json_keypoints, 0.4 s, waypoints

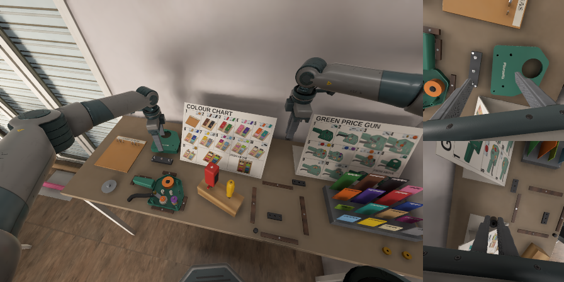R 606 -354 244, -2 -8 -100, -98 22 0, 16. L 729 212 95, -2 -1 -100, 100 6 -2, 96. Base. Camera 135 -6 763, 65 -4 -76, -6 -100 0
{"right": {"points": [607.9, -343.7, 363.6, 623.8, -357.6, 244.1, 588.4, -349.8, 244.0]}, "left": {"points": [731.0, 213.2, 215.4, 786.9, 215.5, 94.3, 670.7, 208.9, 96.5]}, "base": [0.0, 0.0, 0.000]}

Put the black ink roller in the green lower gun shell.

{"right": {"points": [595.0, -211.2, 355.0, 604.9, -220.7, 235.4, 584.8, -220.7, 235.4]}, "left": {"points": [769.0, 221.5, 174.6, 826.1, 211.7, 54.5, 711.3, 231.3, 54.8]}, "base": [0.0, -0.1, 0.000]}
